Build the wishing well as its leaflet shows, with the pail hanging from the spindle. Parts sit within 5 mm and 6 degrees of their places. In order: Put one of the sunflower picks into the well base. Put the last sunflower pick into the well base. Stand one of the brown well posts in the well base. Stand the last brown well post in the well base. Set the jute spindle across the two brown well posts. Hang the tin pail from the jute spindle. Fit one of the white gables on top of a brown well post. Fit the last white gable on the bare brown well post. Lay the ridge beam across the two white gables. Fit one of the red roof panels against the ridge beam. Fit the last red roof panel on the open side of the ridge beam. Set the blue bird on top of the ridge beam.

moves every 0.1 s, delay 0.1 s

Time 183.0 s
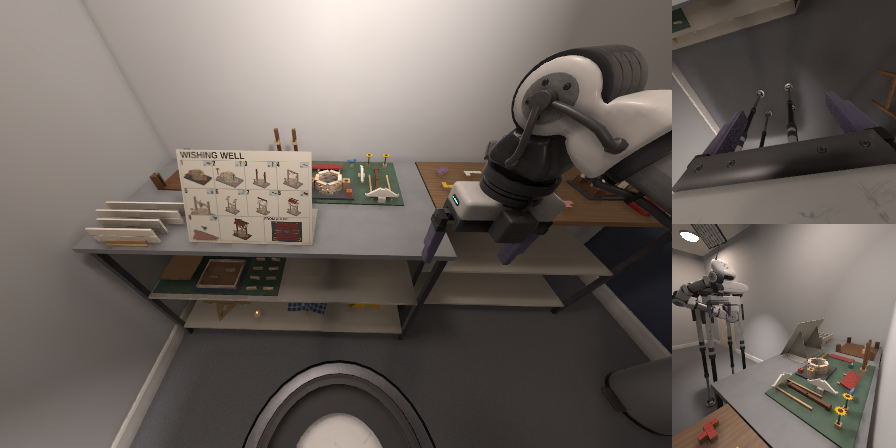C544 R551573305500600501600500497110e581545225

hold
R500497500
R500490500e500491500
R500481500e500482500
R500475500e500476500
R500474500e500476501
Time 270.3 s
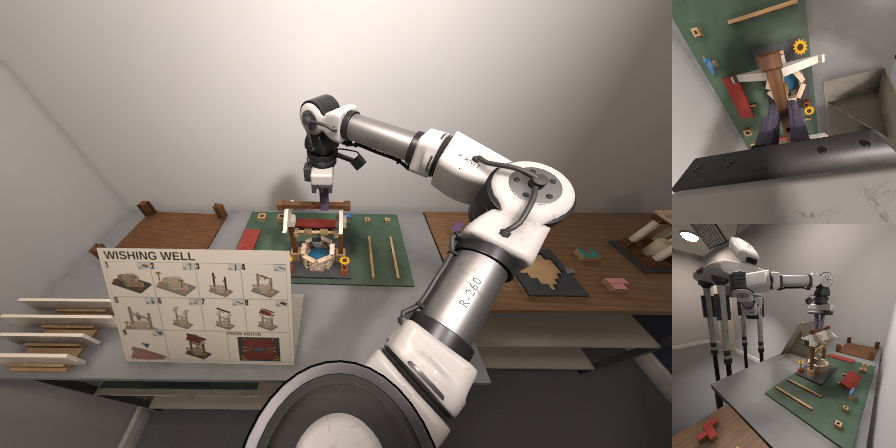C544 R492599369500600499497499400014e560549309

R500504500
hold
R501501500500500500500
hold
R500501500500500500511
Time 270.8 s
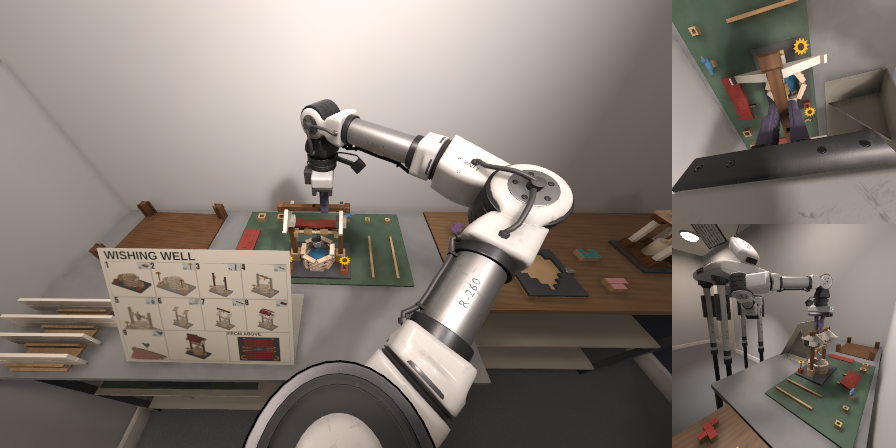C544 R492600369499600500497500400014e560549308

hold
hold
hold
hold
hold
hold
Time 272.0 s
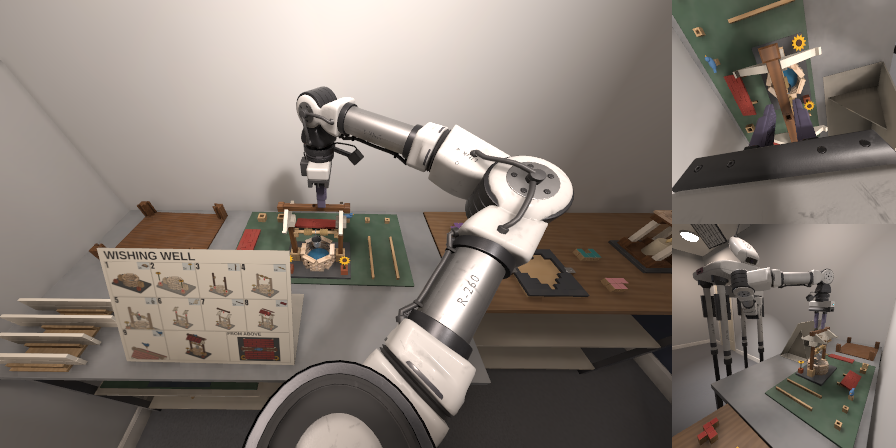C544 R487593369499600500490499401025e555546310

R440495509500525500540e458502532
R432502509500530500540e451503533
R432509507500532499540
R435519505501534500536
R439530504501535500500
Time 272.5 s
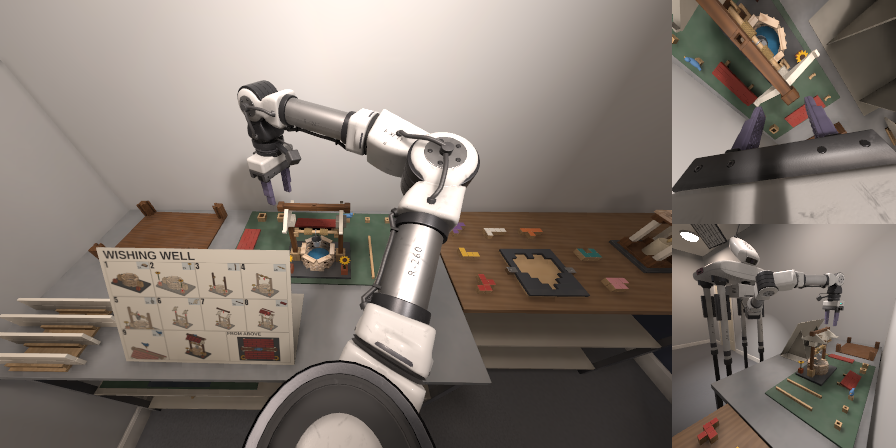C544 R455595373500600499442499419070e532545325

R444538505500535500500
R448543506500535500500
R450547506501535500500
R453551505501534501500
R458556505501532501500
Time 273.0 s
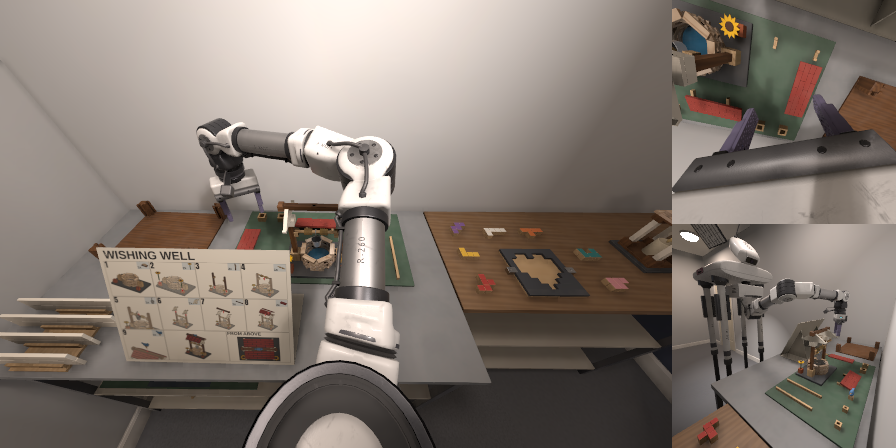C544 R428617376500600499406500467078e508553334

R466559504500530501500
R477554503500524500500
R488545502500517500500
R496529501501509500500
R499516500
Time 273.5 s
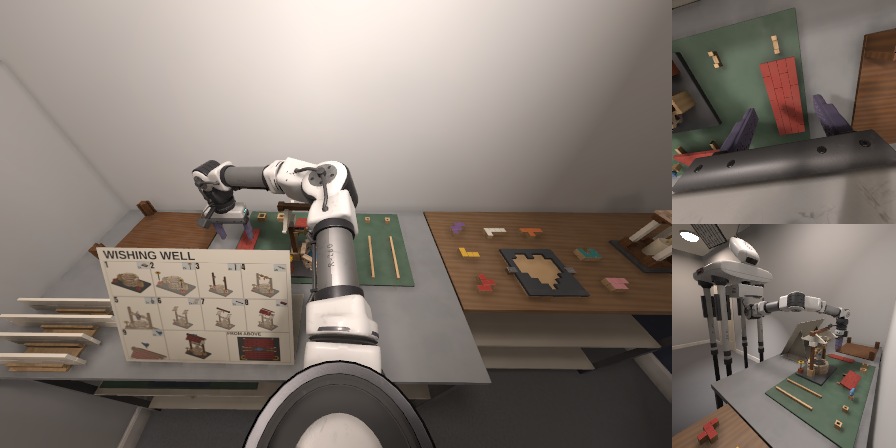C544 R418641377500600499400500503078e497565337

hold
hold
hold
hold
R501500500e497488498
R501501500e491476495
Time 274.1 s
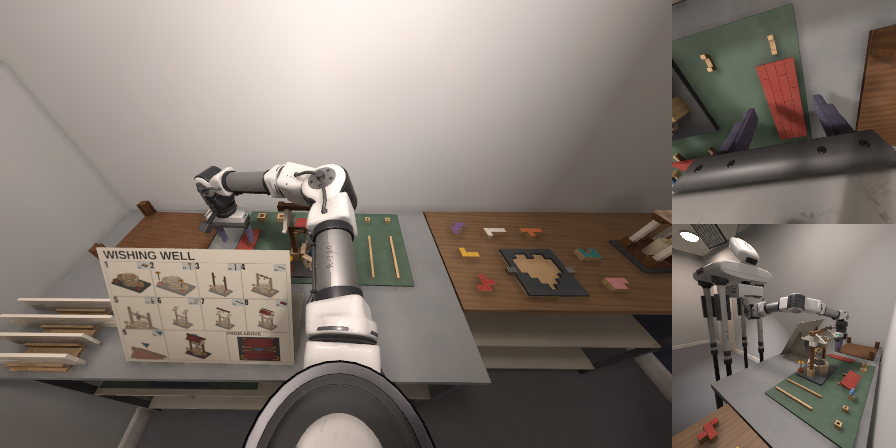C544 R418643377499600500400499503078e497564336

Re487470493
Re484472492
Re484473491
R501500500e482475490
Re482476489
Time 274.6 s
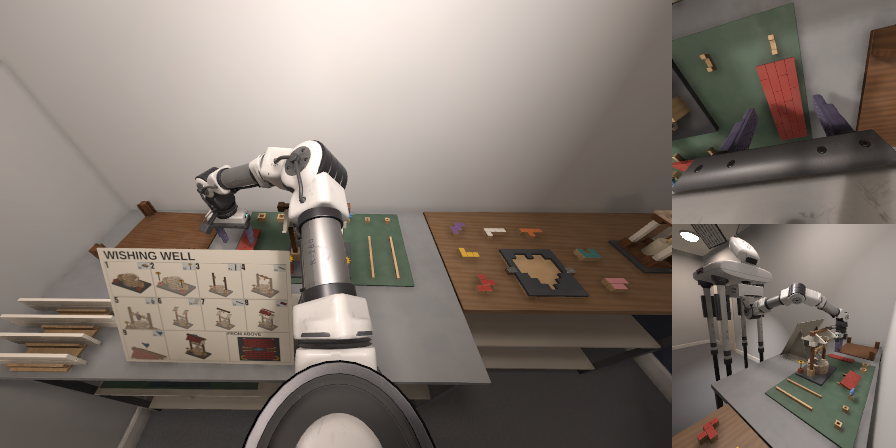C544 R418643377499600500400499503078e489550332

Re485483491
hold
hold
hold
R501508501
R501516501e504516507
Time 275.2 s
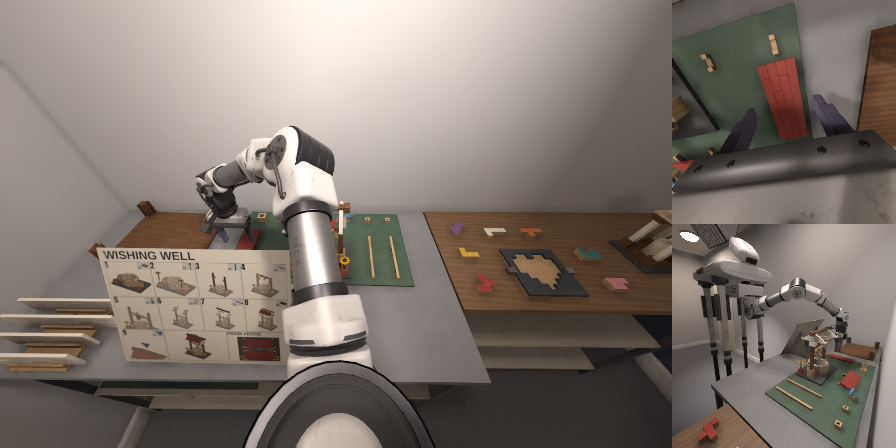C544 R418643377499600500400499503078e485546330

R501522500e506523510
R500524500e507525510
R500522500e505522508
R500519500e504521507
R500513500500500500500e504517505
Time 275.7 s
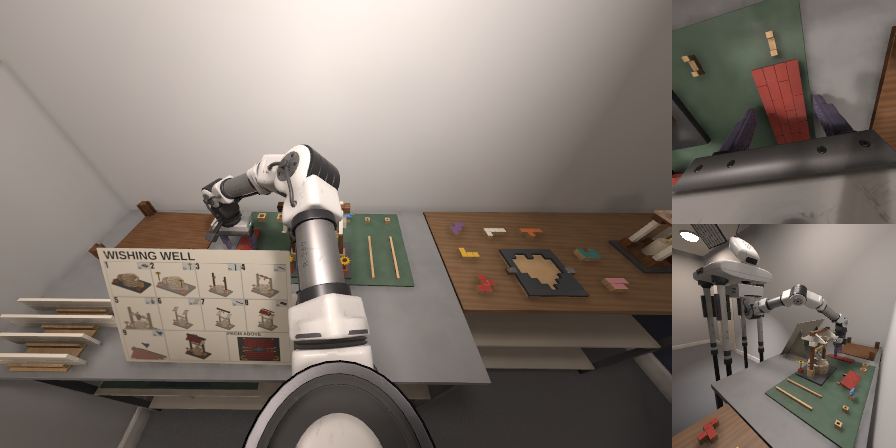C544 R418654377499600500400499503078e488557334

R500508500e504511503
Re502506502
hold
hold
R500500500500500500460
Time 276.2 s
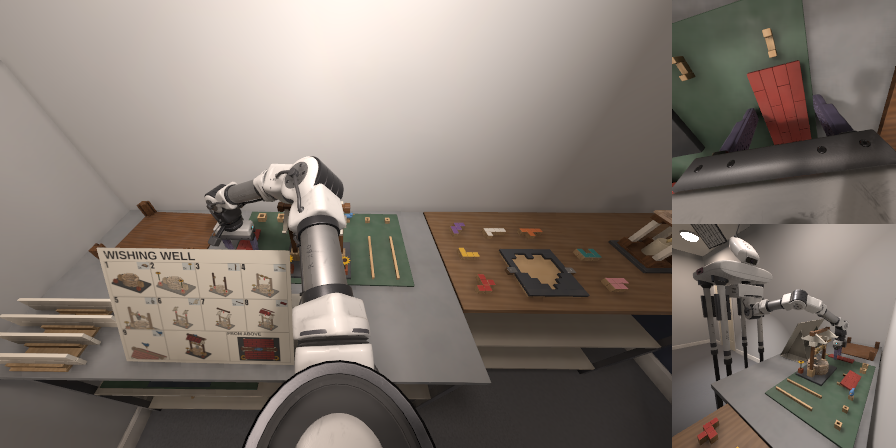C544 R418657377499600500400499503078e489560335

R500500500500500500460
R500500500500500500460
hold
R500500500500500500460
R500500500500500500490
R500500500500500500490
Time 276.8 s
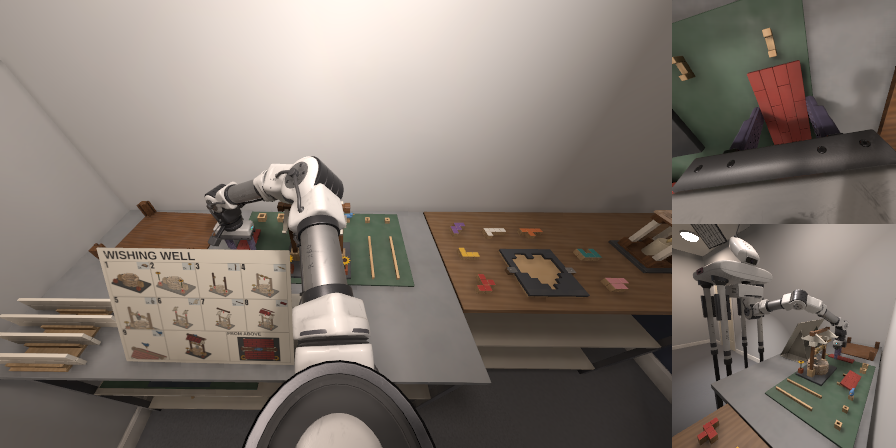C544 R418657377499600500400499503059e489560335

R500500500500500500490
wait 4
R500487501500497501500
R502472502500494503500
R508455506500487505500
R514446509499481508500
R519441512498477509500
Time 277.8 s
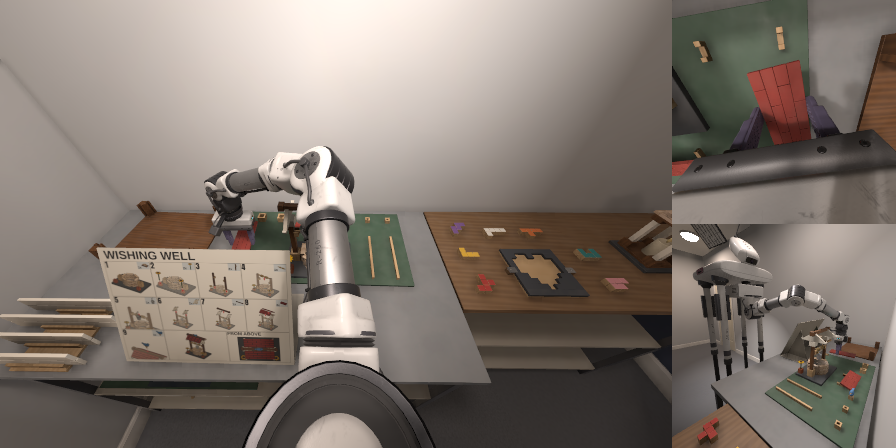C544 R421641379493600499401493486059e498553334

R524442514497475510500
R528444515496473510500
R531446515494472511500
R534448514493471511500
R537451513492470510500
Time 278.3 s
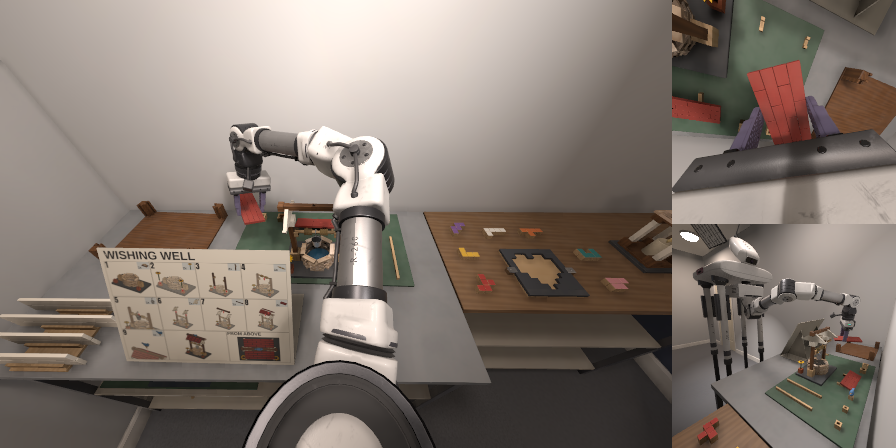C544 R435612386478596485421473445059e513551332

R543454510492470509500
R548458506491470508500
R555467499490470507500
R558477493490471505500
R556488488490475503500e509500497
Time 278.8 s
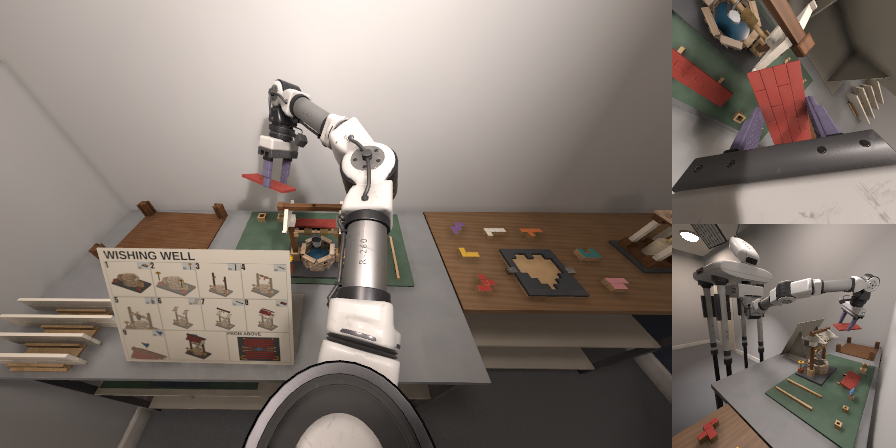C544 R461593388480589459462454420059e515553333

R552495485491479502500e509485494
R550500483492480501500e506470488
R552502482492481501500e501464486
R549505483493483501500e500470487
R535509489495488501500e503487493
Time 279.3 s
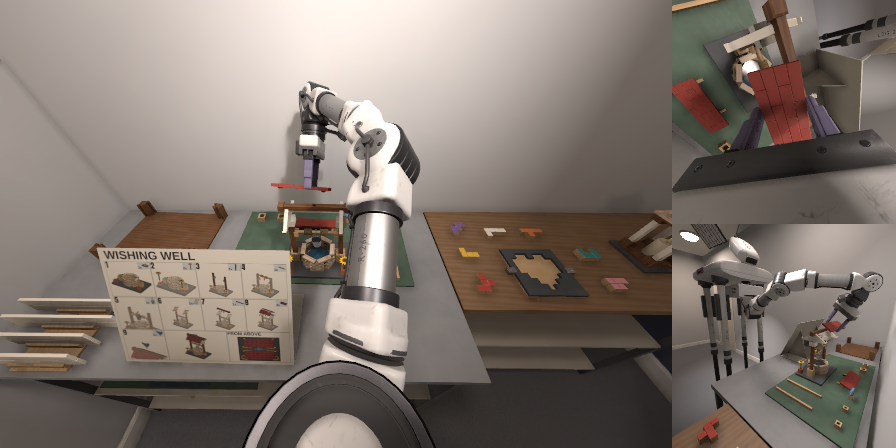C544 R487593380494581442492442419059e518541328

R519512494497493500500e506501499
R507511498e506507502
R501508499e504505502
hold
hold
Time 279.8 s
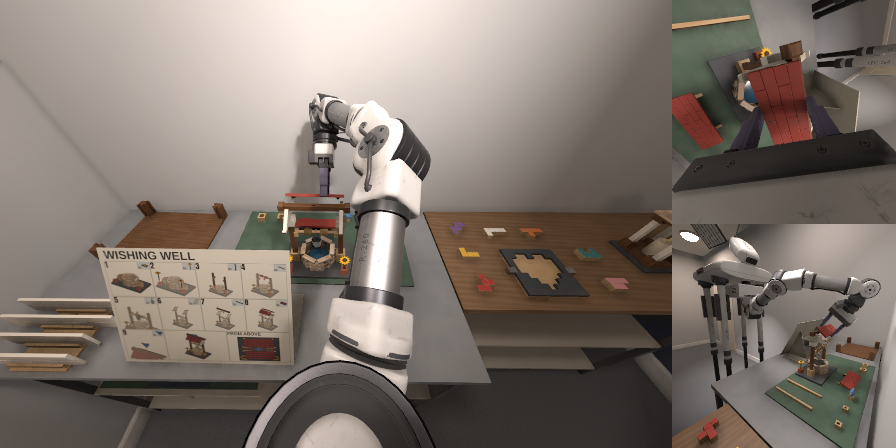C544 R492597378498580440497440420059e520542327

hold
R500504500
R499509501501500501500e506506501
R499511501e507508502
R500509500e507508503
R500507500
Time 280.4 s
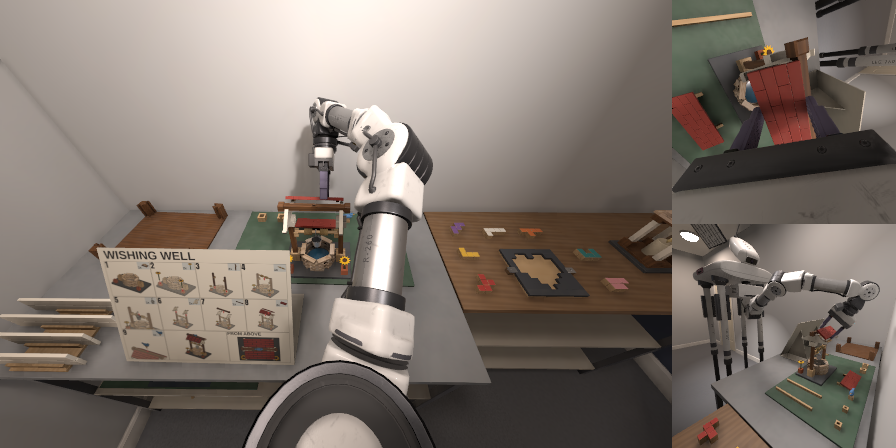C544 R491600378497580441498440420059e523545328

R500505500
hold
hold
hold
R500500500500499500510
R500500500500499500508
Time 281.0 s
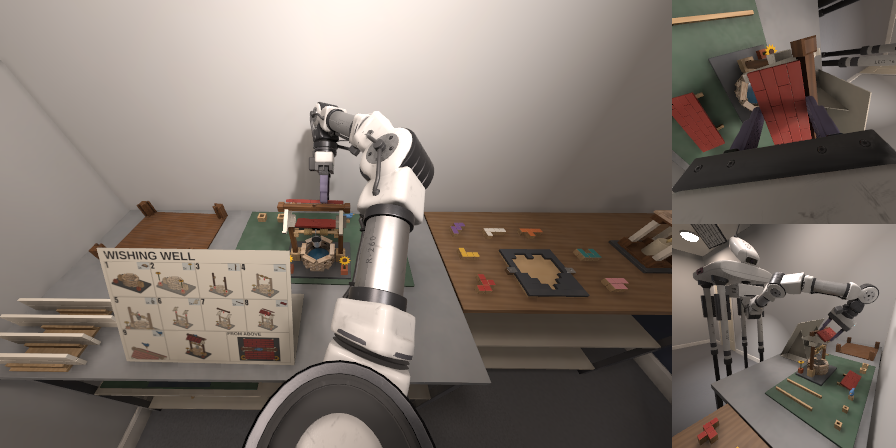C544 R491602378497580441498441420059e523546328

hold
hold
hold
hold
hold
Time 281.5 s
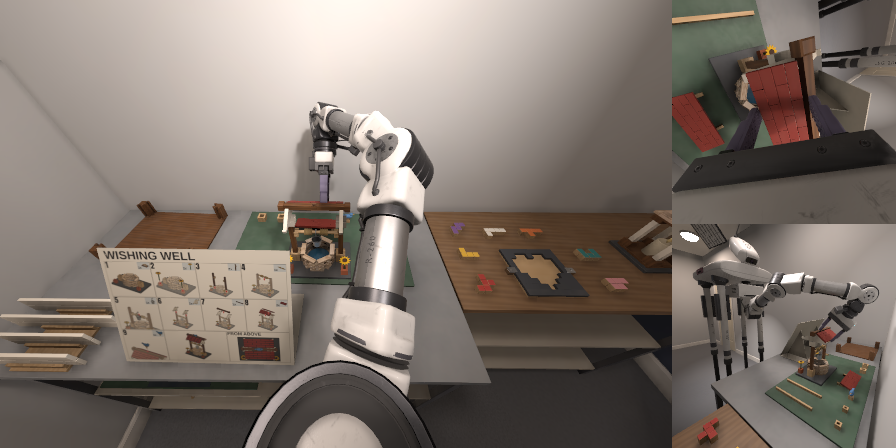C544 R491602378498580441498441420067e523546328

hold
hold
hold
R501489508501501500500
R502477517503501500512e477491502
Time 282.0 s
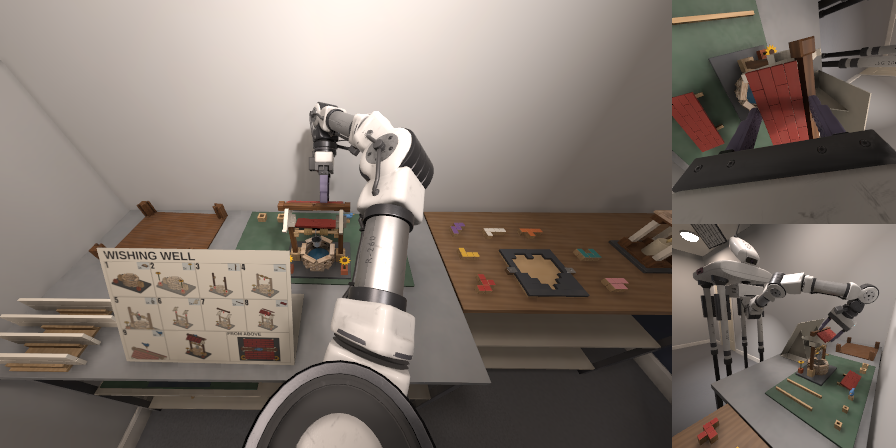C544 R491602378498580441498441420067e522546328

R504467522508501499500e475483498
R505464522512500499500e483482495
R503476520512500499500e493493498
R498494520510500499500e496504503
R490520526513501499500e503512505
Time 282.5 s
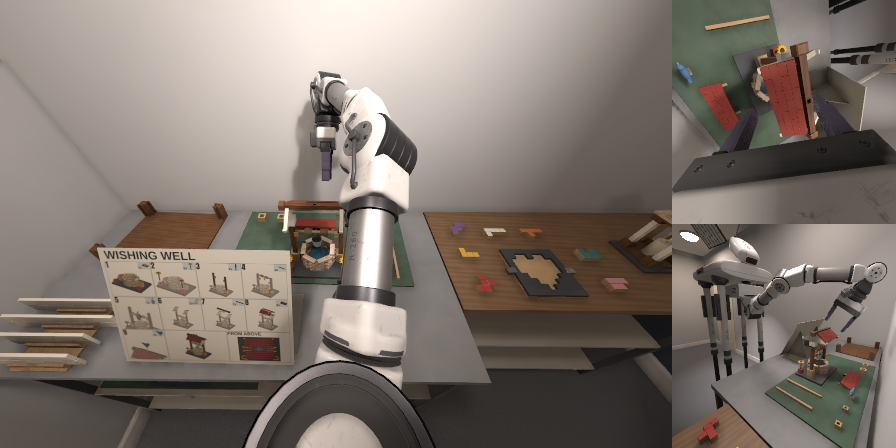C544 R493588389498589454497454411079e514541328

R485540532518501499500e511515504
R486556533522501499500e522515502
R489564530523501499500e529519502
R492568526519502499500e525525503
R494569523514501500500
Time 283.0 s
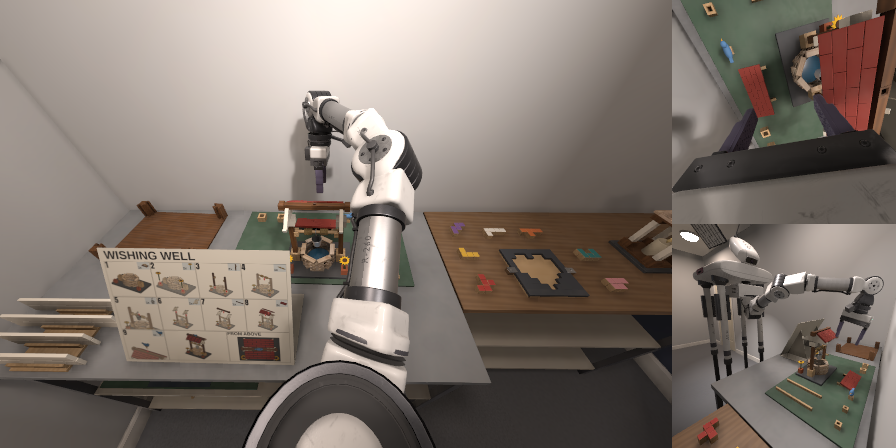C544 R487612404499599484494484401079e524551330

R495570519508500500500
R497569515
R497560511
R499547507
R499529503
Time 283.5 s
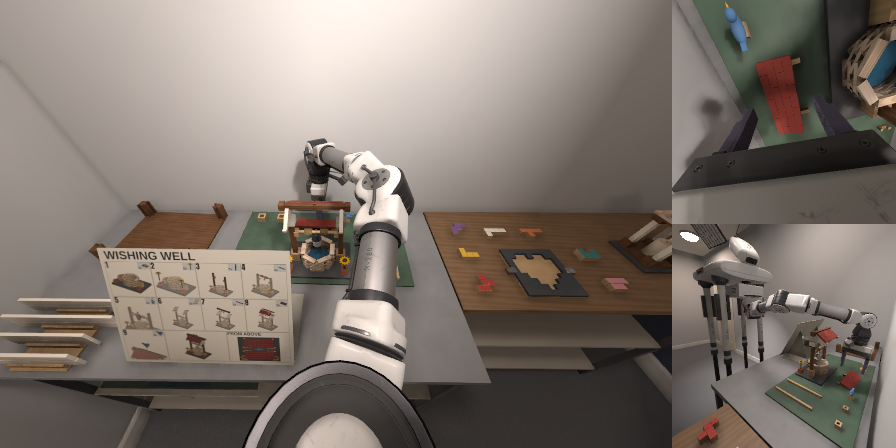C544 R485644412500600493494493400079e521568335

R500516500
hold
hold
hold
R500500500
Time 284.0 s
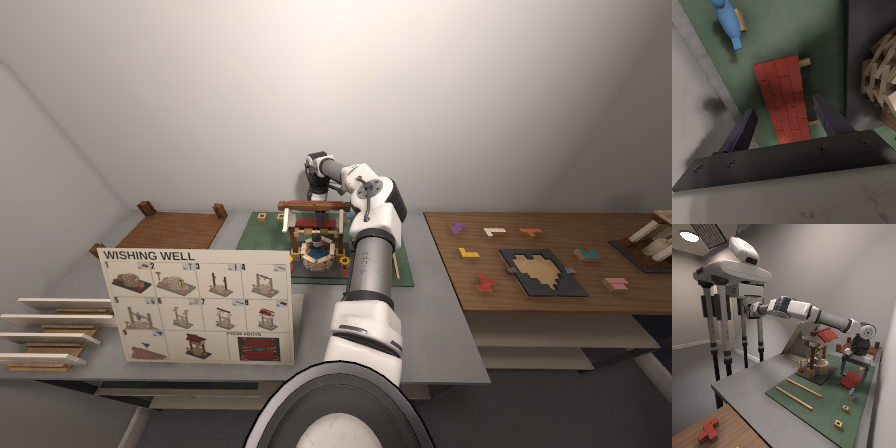C544 R485650412500600493494493400079e521571335

hold
R501504499500500500496
R503509498
R504514498499501500500
R503515498
R501513499
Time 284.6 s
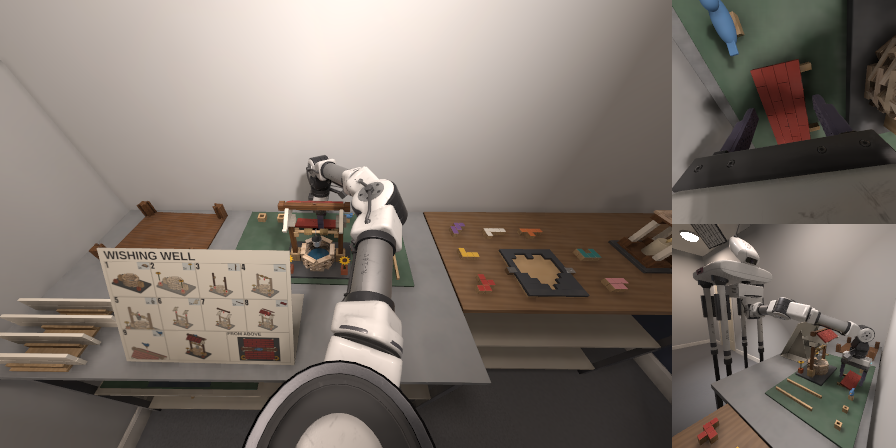C544 R487655411500600493493493401075e521573335

R500509499
R500504500
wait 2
R500500500500500500460
R500500500500500500460
R499500500500500500460
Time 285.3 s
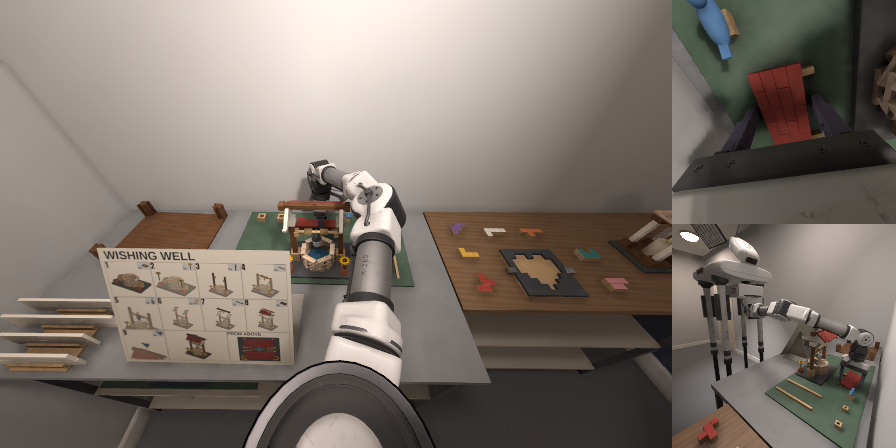C544 R487657411500600493493493401075e521574335

hold
R500500500500500500460
R500500500500500500490
R500500500500500500490
R500500500500500500490
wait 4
R500486500502499499500
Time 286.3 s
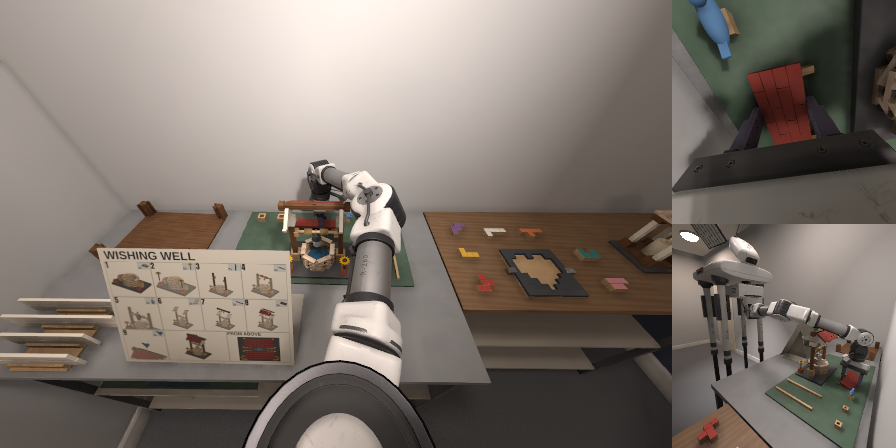C544 R487657411500600493493493401059e521575335

R500471501504499499500
R500451501508500500500
R501440501511500500500e520451485
R501432500514499500500e521444480
R500432497515499499500e526456477
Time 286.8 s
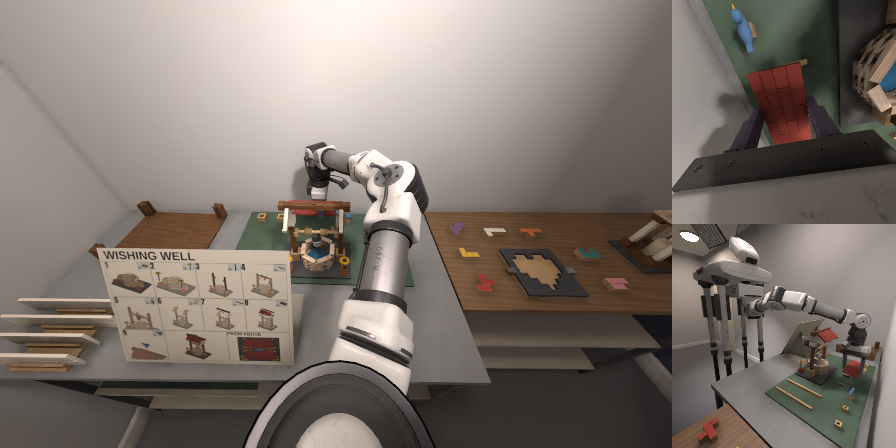C544 R487633412501600508494508401059e529555330

R500434491516499499500e535473476
R500436486516499500500e541486475
R501440476517499500500e545494472
R501445465517499500500e547503471
R503452456517500499500e546507469
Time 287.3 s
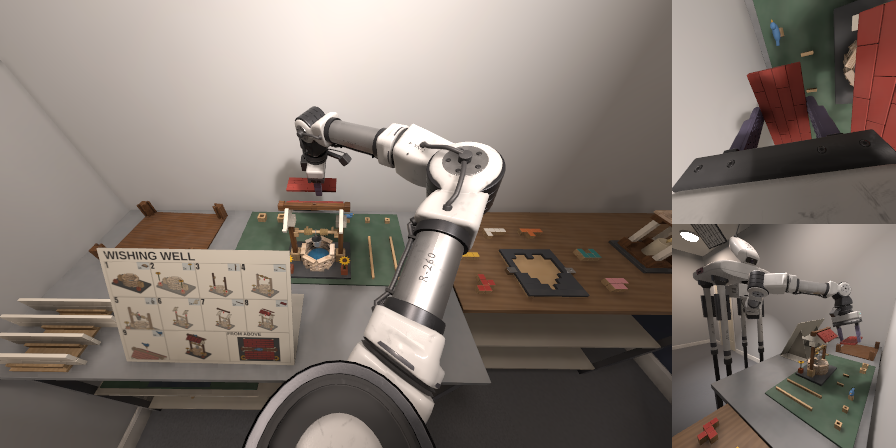C544 R487601402502593537496537407059e550547316

R504459451517500500500e542508468
R505469446516499500500e539508466
R506480442515499500500e535502462
R507496440514500499500e532500461
R507511443512500500500
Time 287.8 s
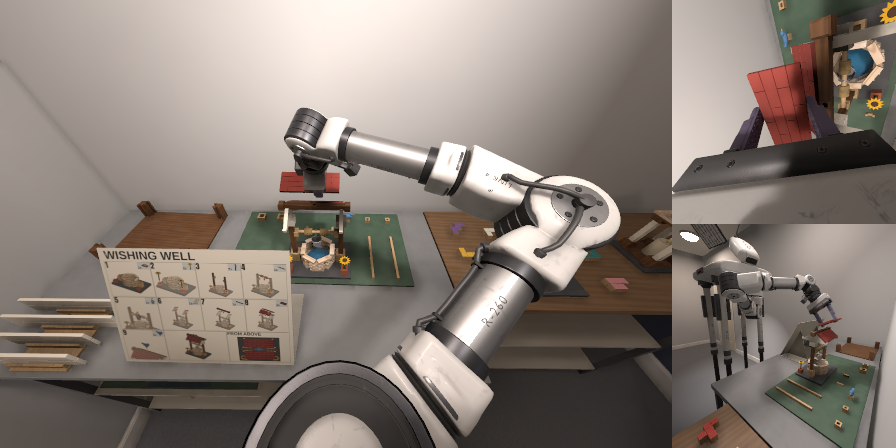C544 R490587374502578563497563422059e569549297

R505520457508499500500
R503523474505499500500
R501519489
R500513497
hold
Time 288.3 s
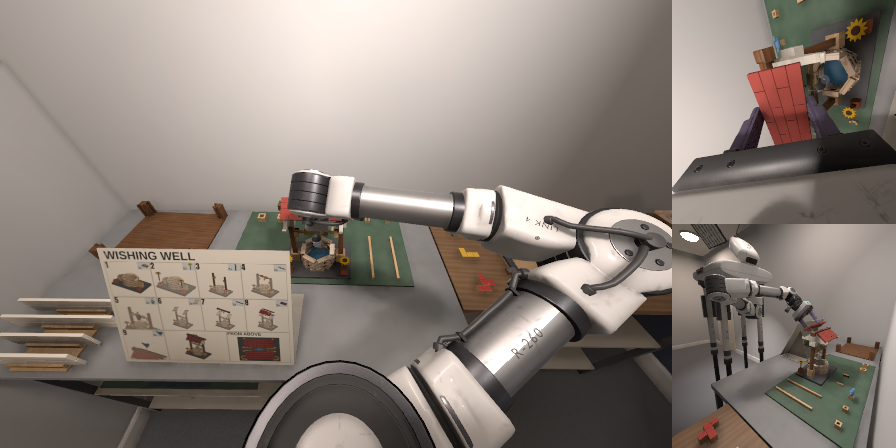C544 R491596362502572570498570428059e575552290

R500503500
hold
hold
R501506500497501499500
R501511499494502499500
R501513500
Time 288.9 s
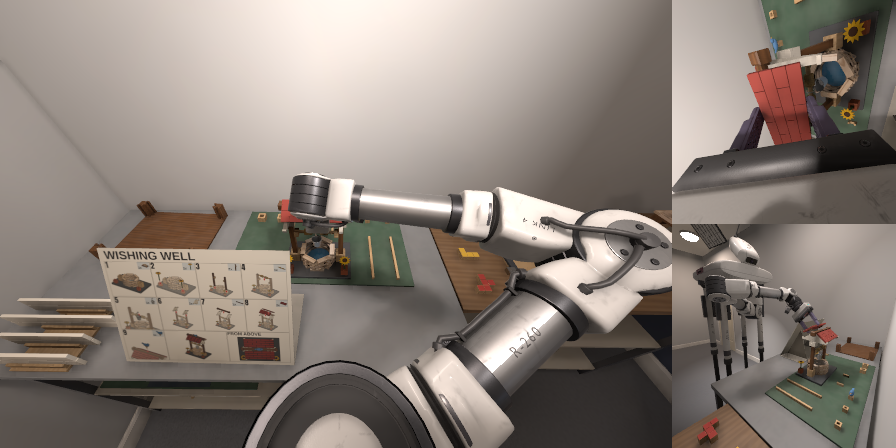C544 R491598362503574568498568426059e575553291

R500511500
R499509500
R499506499
R500503500
hold
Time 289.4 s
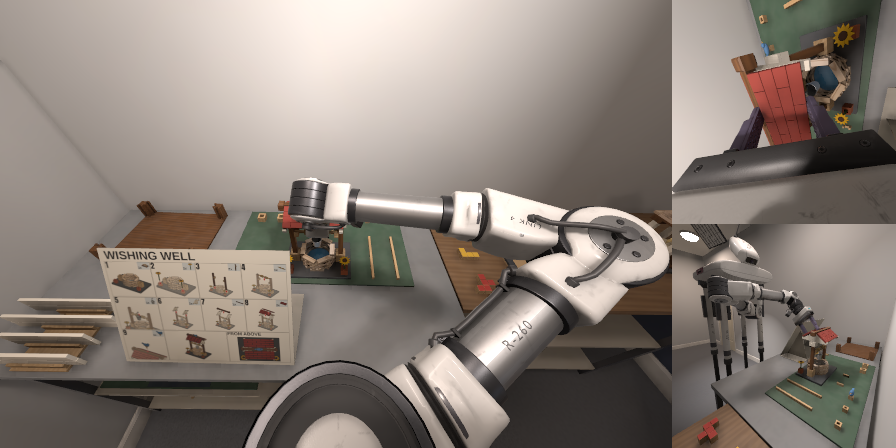C544 R491603362503576565497566424059e574554292

hold
R500500500
R500500500500500500510
R500500500500500500509
hold
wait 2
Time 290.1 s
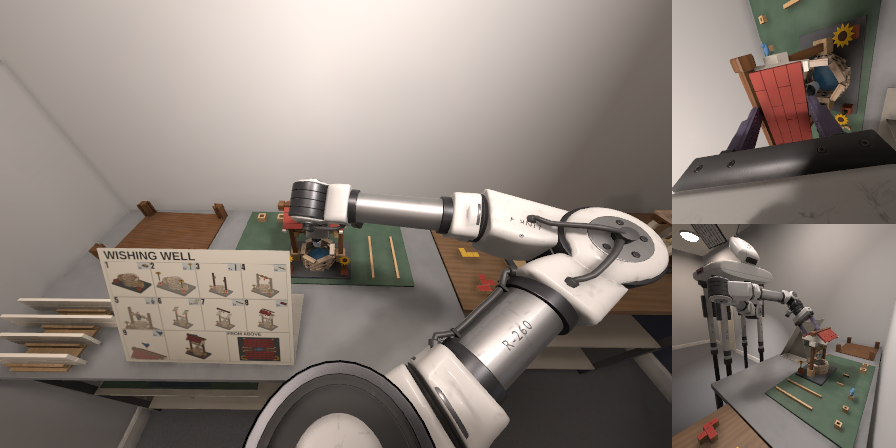C544 R491603362503576565497566425069e574554292

hold
hold
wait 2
R500492493
R500484487
R501479489499500500500
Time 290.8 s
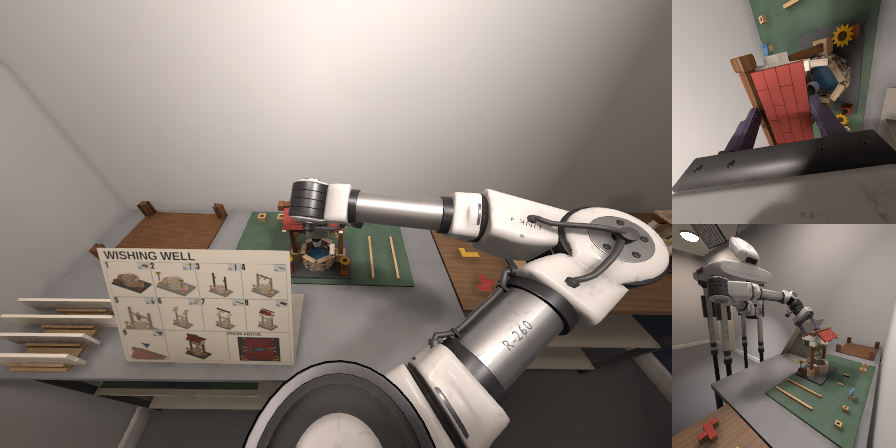C544 R491601360503575565497566425068e575552291

R503479499497500500468
R508477519494500500500
R512476537492500500500
R514483551490500500500
R515494558489500501500
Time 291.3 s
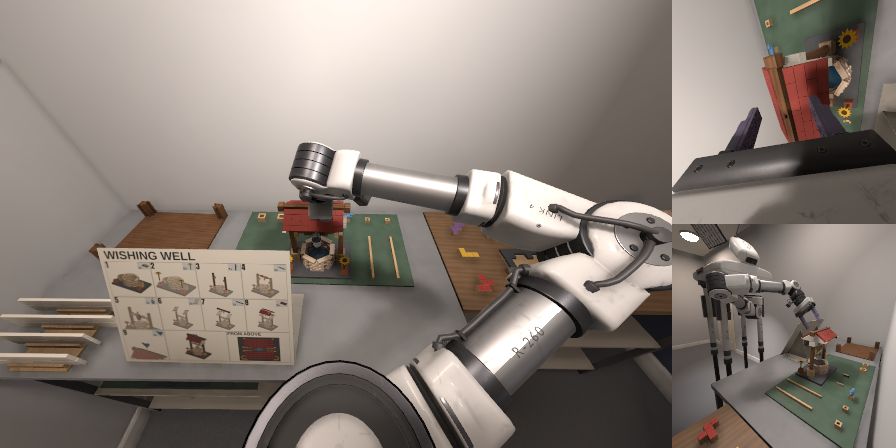C544 R495589368503581558497558419053e572549293

R514508560488500501500
R513520559488500501500
R512532555488499500500
R512540550488499500500
R512547544488500501500
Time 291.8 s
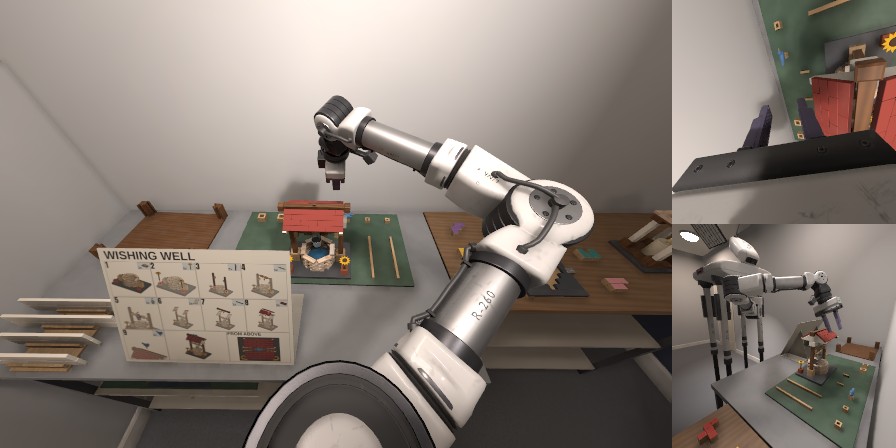C544 R502597397502592539497539408036e561556310

R512553538489500501500e477533530
R513558530490500500500
R514562523491500500500
R514564517
R512563514
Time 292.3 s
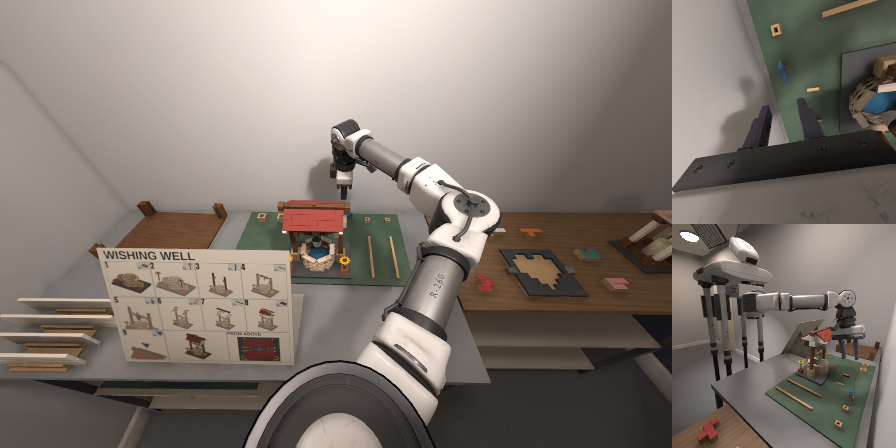C544 R509625413500598521496521402036e552572321

R509554510
R505541507
R502525504
R500513502
hold
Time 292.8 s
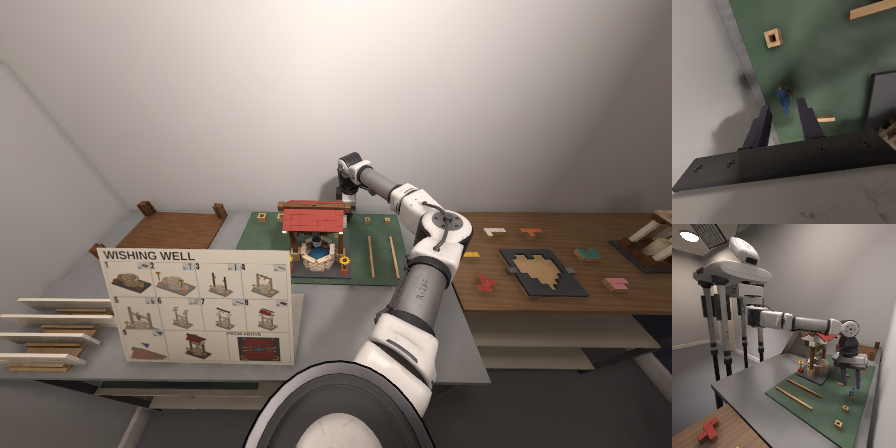C544 R512646417500598521496521402036e550582323

R500501500
hold
hold
R500508502500499500500
R500516503
R500517503
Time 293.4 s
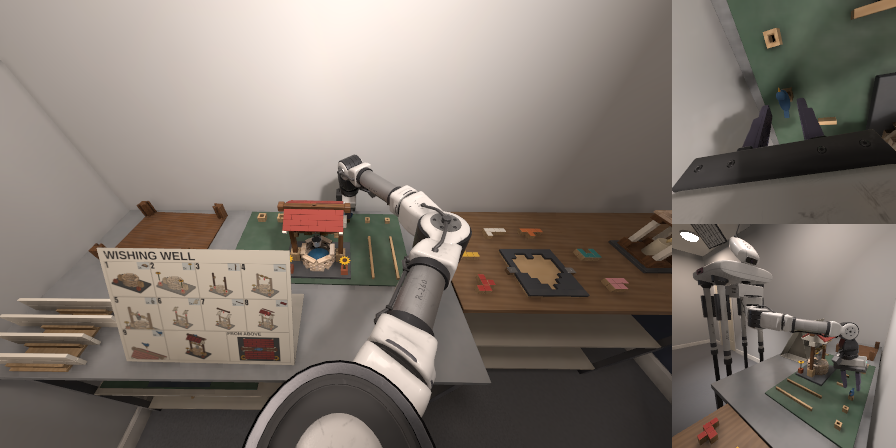C544 R512649417500598521497521402036e549583323

R501511502
R500505501
hold
hold
R500499500500500500495
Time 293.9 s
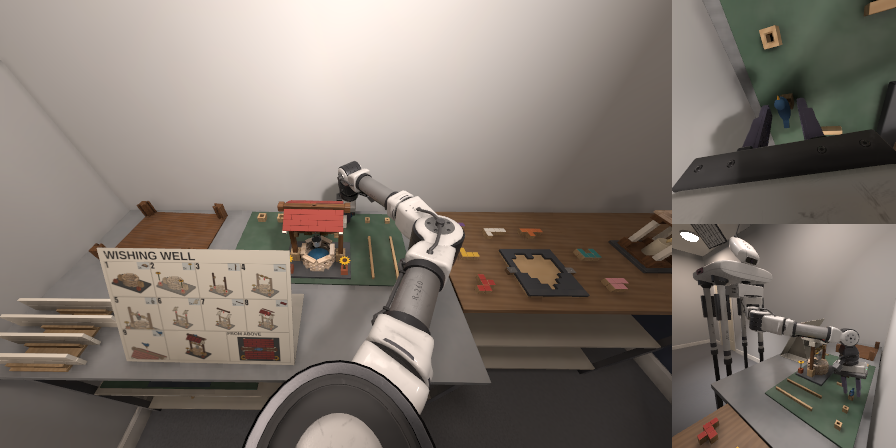C544 R512653418500598521497521402036e549585324

hold
hold
hold
hold
R500500500500500500495
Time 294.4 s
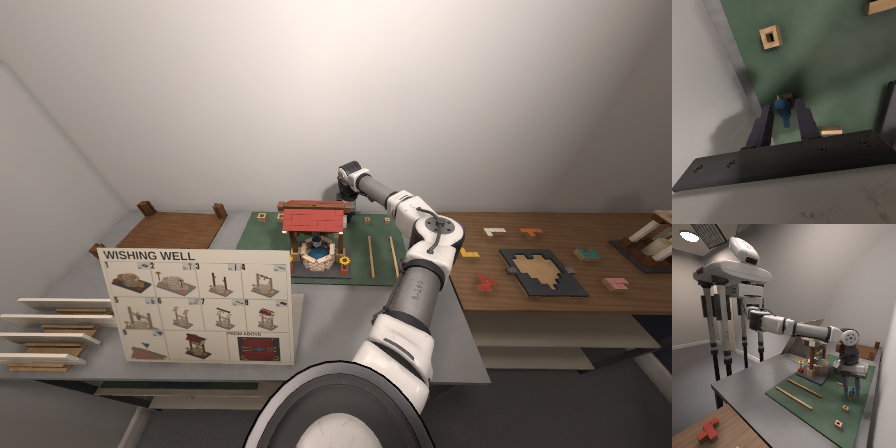C544 R512653418500598521497521402031e549585324

hold
R500500500500500500495
hold
R500500500500500500495
hold
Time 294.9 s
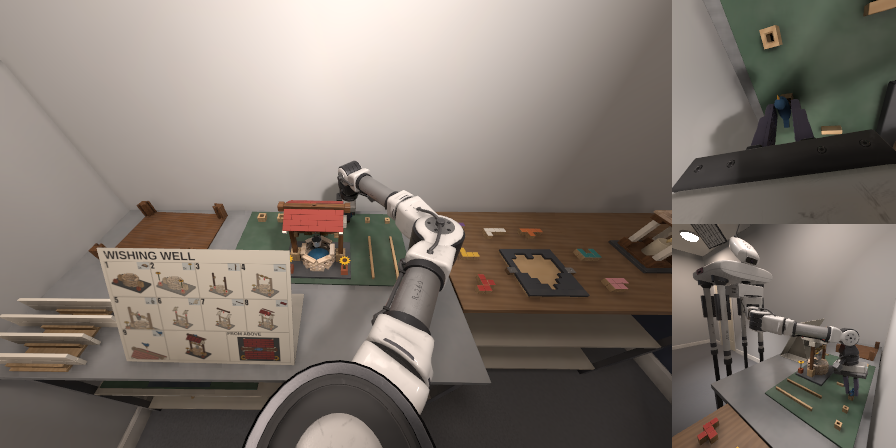C544 R512653418500598521497521402016e549585324

R500500500500500500495
hold
R500500500500500500495
hold
R500500500500500500505
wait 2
R500488500
R500475498
R501457493
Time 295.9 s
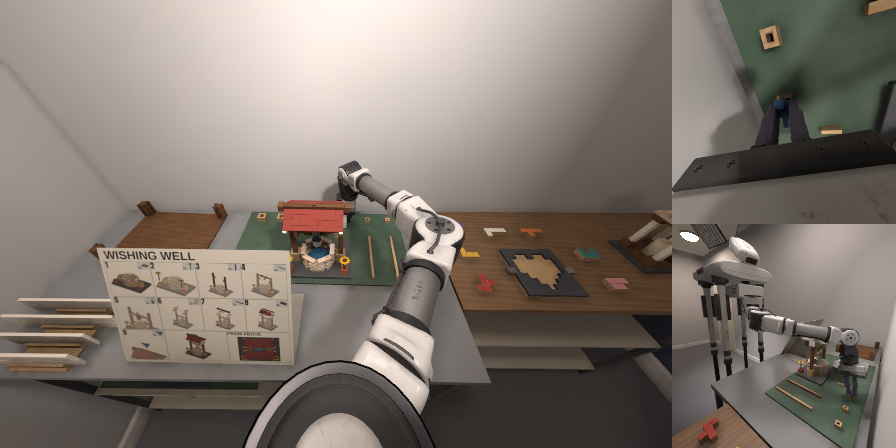C544 R512650418500598521497521402015e549582323

R501447487
R500440483
R496440480
R491441479
R485443478
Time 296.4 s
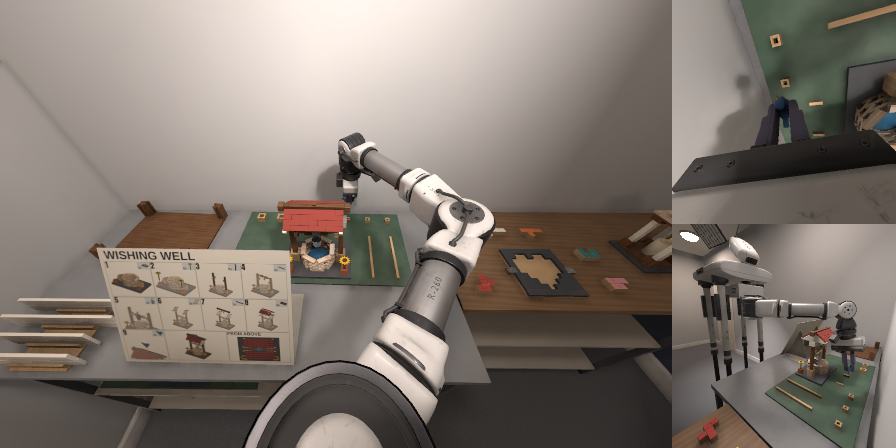C544 R511622410500598522497522402015e555567318

R475450474
R468457469e499478495
R466464463
R468468457
R472470451
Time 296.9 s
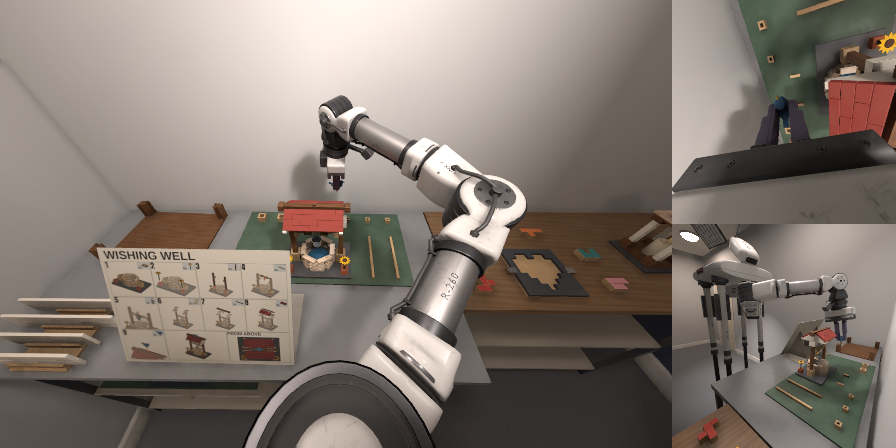C544 R497599395500598522497522402015e556555314

R476471449
R481475451
R485482457
R490493470
R494502484
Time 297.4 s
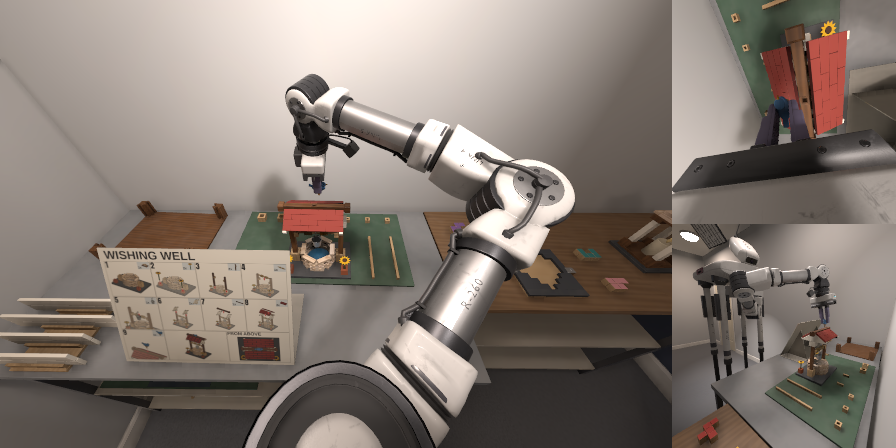C544 R487587371500598522498522402015e560547307

R497507494
R499507499
R500504500
hold
hold
